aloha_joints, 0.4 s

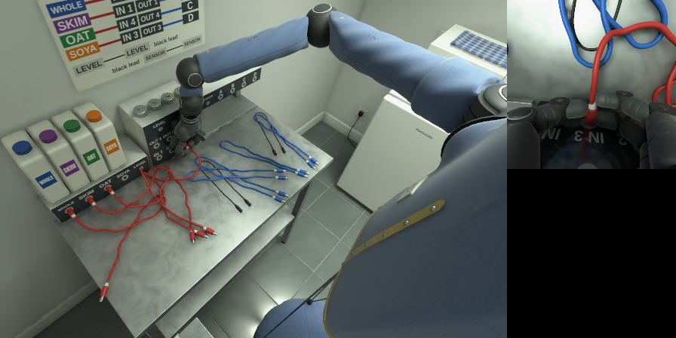R joints 84 30 -102 89 -69 -15 62, 852 -142 33, 18 -1 -98, 7 100 1, 7, tips 0 -16 158, 15 13 158, -15 15 159. Torso joints 806. Base. Camera 244 391 898, 31 -55 -77, -80 -59 10
[1.458, 0.528, -1.785, 1.557, -1.210, -0.254, 1.082, 0.04, 0.000, -0.016, 0.158, 0.015, 0.013, 0.158, -0.015, 0.015, 0.159, 0.806, 0.000, 0.000, 0.000]

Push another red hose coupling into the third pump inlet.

[1.459, 0.526, -1.784, 1.556, -1.214, -0.251, 1.085, 0.17, 0.000, -0.025, 0.160, 0.015, 0.023, 0.160, -0.015, 0.024, 0.161, 0.805, 0.000, 0.000, 0.000]
